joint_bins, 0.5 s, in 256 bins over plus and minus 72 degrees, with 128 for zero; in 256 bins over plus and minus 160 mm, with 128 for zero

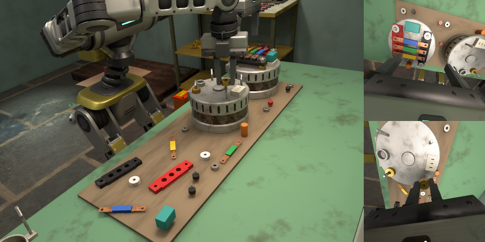R joints 113 14 -108 74 -66 85 -59, 505 -54 1008, 1 0 -100, 92 40 0, 25. L joints 114 41 -96 96 -71 97 -124, 444 177 1053, 0 0 -100, 0 -100 0, 110. Torso joints 371. Base. Camera 890 -689 1338, -56 64 -52, 79 61 -10

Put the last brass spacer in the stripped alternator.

123 128 126 130 125 123 129 43 128 128 128 128 128 128 128 255 128 128 128 128
